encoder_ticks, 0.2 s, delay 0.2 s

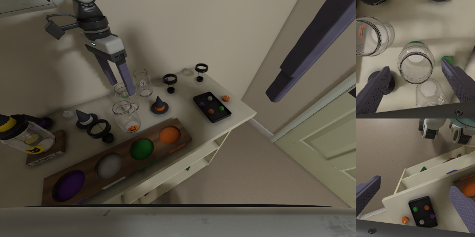R joints 139 52 -90 114 135 -111 70, 290 -221 1189, 0 0 -100, 0 100 0, 128. L joints 112 37 -103 83 107 -93 9, 517 212 1029, 0 0 -100, 58 81 0, 94. Torso joints 346. Base. Head 0 52. Camera 145 0 1308, 61 0 -79, 0 -100 0
3634,2643,1021,3342,3589,784,2846,128,3327,2466,879,2997,3271,990,2155,94,346,0,0,2048,2048,2641

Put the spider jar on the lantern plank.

3634,2643,1021,3342,3589,784,2846,128,3268,2478,867,3027,3228,1046,2168,54,346,0,0,2048,2047,2640
